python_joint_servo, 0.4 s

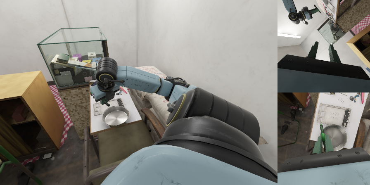R joints 16 63 -7 127 -129 101 51, 404 -412 875, 39 -18 -90, -34 -94 4, 11. L joints 24 24 -22 126 -106 55 12, 415 16 980, 33 -93 -13, 75 34 -57, 35. Torso joints 185. Camera 60 -80 1235, 36 -74 -57, -90 -44 0
right.servo_j([0.287, 1.103, -0.117, 2.211, -2.243, 1.761, 0.899])
right.gripper.move(0.011)
left.servo_j([0.415, 0.420, -0.385, 2.196, -1.848, 0.964, 0.209])
left.gripper.move(0.035)
torso.move(0.185)

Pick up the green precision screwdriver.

right.servo_j([0.732, 0.993, -0.568, 2.193, -2.144, 1.820, 0.928])
right.gripper.move(0.000)
left.servo_j([0.402, 0.333, -0.409, 2.080, -1.828, 0.959, 0.365])
